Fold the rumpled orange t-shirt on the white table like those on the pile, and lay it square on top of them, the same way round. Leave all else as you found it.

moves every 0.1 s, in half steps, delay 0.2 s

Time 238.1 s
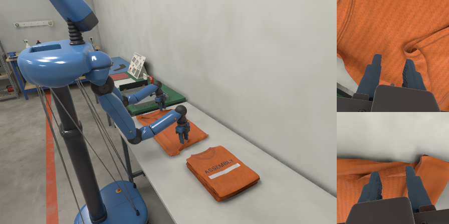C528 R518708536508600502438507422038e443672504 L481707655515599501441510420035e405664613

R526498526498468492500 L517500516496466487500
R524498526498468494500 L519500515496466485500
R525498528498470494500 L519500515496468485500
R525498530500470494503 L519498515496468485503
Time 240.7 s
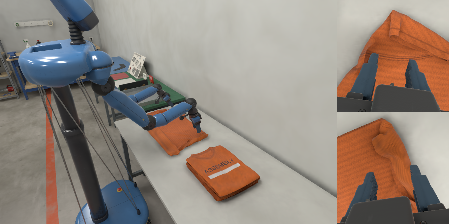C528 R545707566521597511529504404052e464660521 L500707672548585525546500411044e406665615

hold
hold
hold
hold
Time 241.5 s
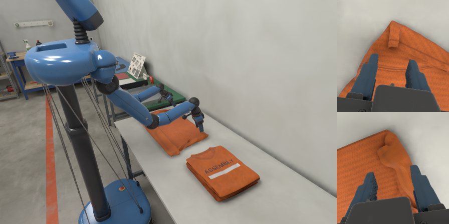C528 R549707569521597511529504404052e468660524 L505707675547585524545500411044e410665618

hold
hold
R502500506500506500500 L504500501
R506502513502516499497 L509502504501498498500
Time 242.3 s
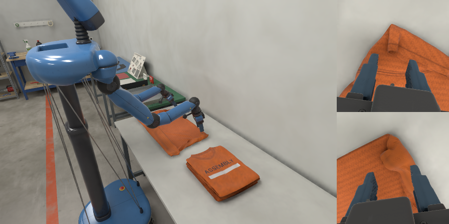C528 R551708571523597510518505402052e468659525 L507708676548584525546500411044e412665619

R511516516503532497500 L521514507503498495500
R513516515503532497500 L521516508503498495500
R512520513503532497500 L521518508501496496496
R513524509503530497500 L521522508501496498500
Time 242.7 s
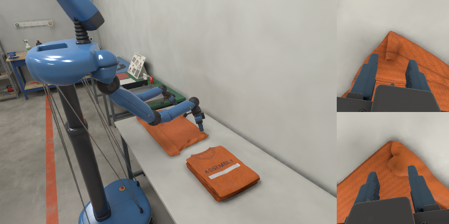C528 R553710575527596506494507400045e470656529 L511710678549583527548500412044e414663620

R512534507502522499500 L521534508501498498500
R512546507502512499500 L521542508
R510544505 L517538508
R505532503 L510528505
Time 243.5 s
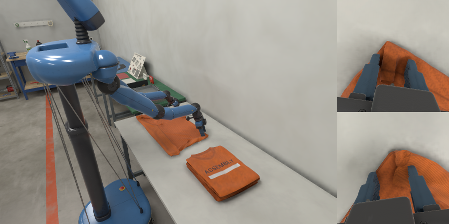C528 R558724578529596501471510405045e476649534 L519723681551581529550500413040e422656624

hold
hold
L500500500
L502500499
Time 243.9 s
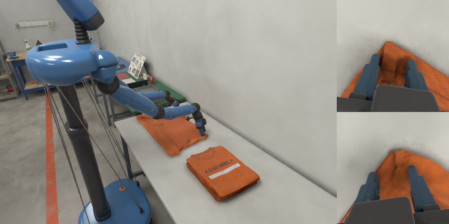C528 R558724578529596501471510405045e476649534 L519723681551581529550500413040e422656624

hold
hold
hold
R500504500500500500481 L500500500500500500490
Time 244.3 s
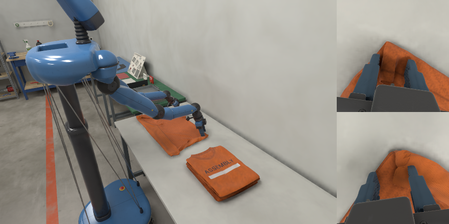C528 R558724578529596501471510405045e476649534 L519723681551581529550500413040e423656624

R500506500500500500460 L500502500500500500490
R500506500500500500460 L500502500500500500490
R500506500500500500460
R500504500500500500463 L500500500500500500490
L500500500500500500490
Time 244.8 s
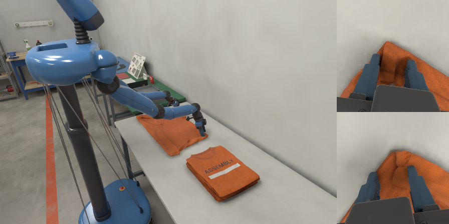C528 R558724578529596501471510405037e476649534 L519723681551581529550500413036e423655624

L500500500500500500490
L500500500500500500490
L500500500500500500490
L500498500500500500495
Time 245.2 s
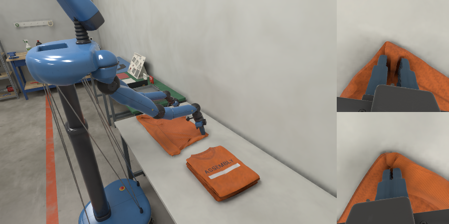C528 R558725578529596501471510405003e476649534 L519723681551581529550500413020e423656624

L500500500500500500495
L500500500500500500495
hold
hold
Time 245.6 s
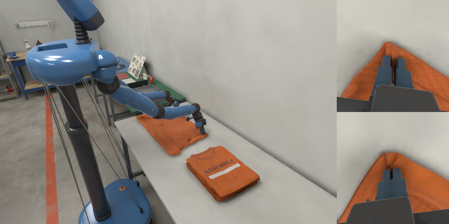C528 R558725578529596501471510405003e476649534 L519723681551581529550500413009e423656624

hold
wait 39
R499496498500492500500 L500496500
R501490496498484499500 L499492498
R503484495493476498500 L499490498
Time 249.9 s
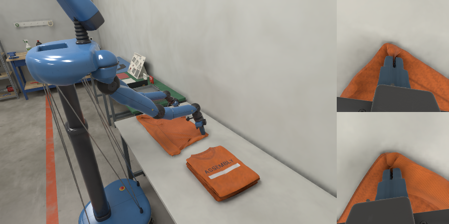C528 R558725578529596501471510405003e476649534 L519723681551581529550500413003e423656624

R504480493491468498500 L500488500
R504482493492466500500 L500486500
R506484492492466500500 L500486500
R508482491491466498500 L502486499
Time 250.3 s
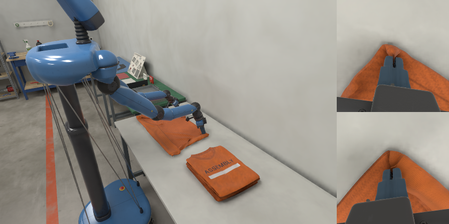C528 R558721577530595502489506401003e475651533 L519721681551581529550500413003e422656623

R505484490493466498500 L502484499
R505486490493464498500 L499486498
R505488490491464498500 L500486500
R505492490492466500500 L500486500
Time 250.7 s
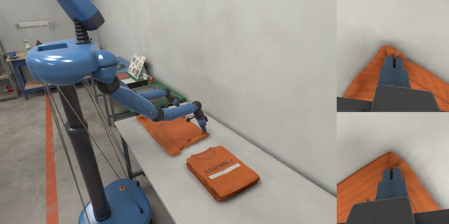C528 R559718575529595504515500401003e475652531 L519718681551581529550500413003e422657623

R507494490492466500500 L502484499
R507496490491466498500 L502486499
R507496490493466496500 L502488499
R509498487493466498500 L500486500
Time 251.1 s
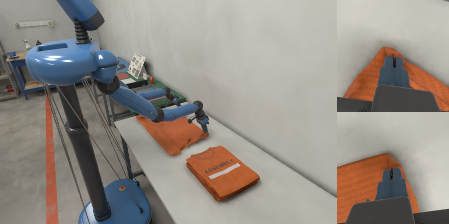C528 R561716573529596506541494409003e475652529 L520715681551581529550500413003e421657623

R508498485491464498500 L500484500
R510498485491464496500 L501486498
R510498485493466496500 L501486498
R510498485493466498500 L502486499
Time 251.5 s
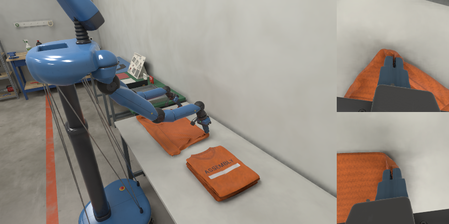C528 R563716570528596508563487424003e476652528 L520712681551581529550500413003e421657623

R510498485491466498500 L502486499
R510498485491466498500 L502484499
R510498485493466498500 L500486500
R509498487493466496500 L499488498
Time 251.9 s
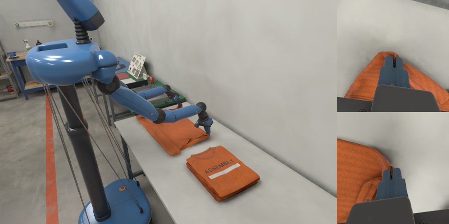C528 R565715567528596509581482444003e477652526 L520709680551581529550500413003e421657623

R509498489493464496500 L499486498
R507500490491464496500 L501486498
R507500490491466496500 L501486498
R508502491493466496500 L501486498
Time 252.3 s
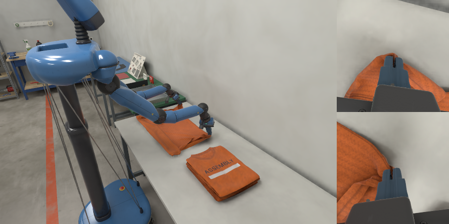C528 R567715564527596511592477468003e479652524 L520706680551581529550500413003e421657622

R506504492493466496500 L499486498
R506506492491466496500 L499486498
R506508492491466496500 L499488498
R505508495493466496500 L501488498
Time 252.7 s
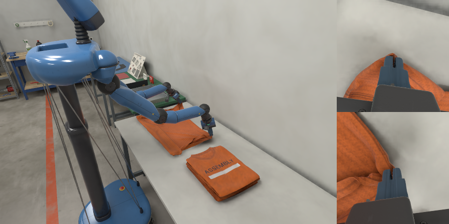C528 R569716562527596512596473495003e480651523 L521703679551581529550500413003e421657622

R505510495493466496500 L501488496
R505510495492466494500 L499486496
R505510495492466494500 L499488496
R503508495493474496500 L499490498
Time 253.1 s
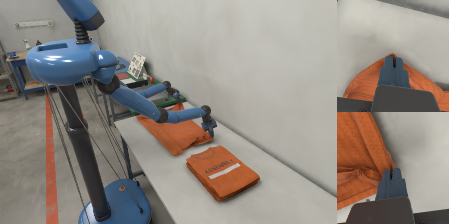C528 R570718561526596513593471522003e482650523 L521701679551581529550500413003e422657622

R501504498496482499500 L499492498
R502502499498490499500
hold
L500500500
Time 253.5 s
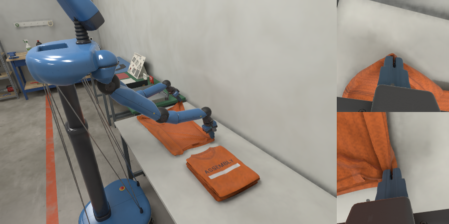C528 R571720560526596513586471542003e482649522 L521699678551581529550500413003e421658622

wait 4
L500498500
hold
hold
hold
R495494497500498500500 L490488493
R490488495 L479478485501500502500
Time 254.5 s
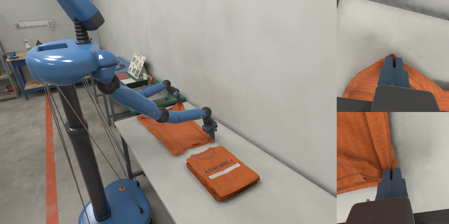C528 R571720560527595513585470543003e483649522 L521698678551581529550500413003e422657622

R485480490500498500500 L467470478
R480478487498498501500 L457464473499500502500
R477480486498498501500 L449472469497500505500
R475484484 L447480467
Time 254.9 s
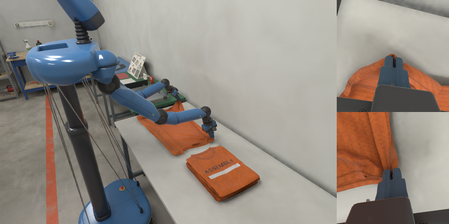C528 R569718559526596514585470544003e480652521 L517694676550581529550500413003e418660620

R474488482500498500500 L444486466499500504500
R472490483500496500500 L443492467497500505500
R472492483 L442496465
R472494483498498501500 L440498465499500502500
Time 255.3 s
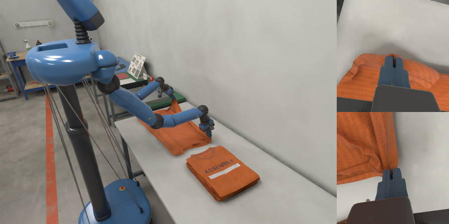C528 R564714555526596513584471545003e474658518 L505689669548583528550501413003e410666615

R473498485 L441502467497500505500
R475500486500498500500 L443506467497500505500
R480504489 L445516468497500505500
R482506488 L445524468497500505500
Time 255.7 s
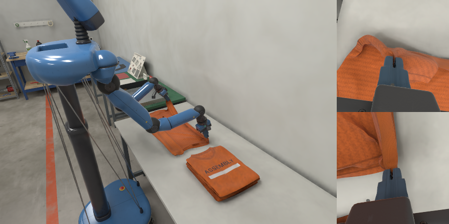C528 R557713552526596513583471547003e468662515 L492689661546585527550500413003e401671610

R483508490 L446528470497500505500
R483510490498498501500 L446532472497500505500
R485510490 L449534473497500505500
R483510490 L451536473497500505500
